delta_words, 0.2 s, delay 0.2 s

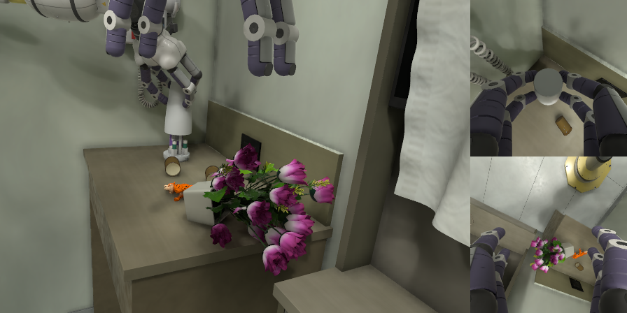R -53 4 473, 0 100 0, -83 0 56, 202, tips 29 -117 235, 29 116 235, -29 116 235, -29 -116 235. L -171 157 1165, 28 76 59, 90 0 -43, 43, tips 30 33 234, 29 -35 233, -29 -42 234, -29 39 235. Camera 384, 3 29 96, 100 -9 0

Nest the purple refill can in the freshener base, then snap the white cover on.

R right 0t500500500i500500500m500500500r500500500 L left 1 down 37 tipaway 0 close 15t500472489i500540484m500546482r500454481
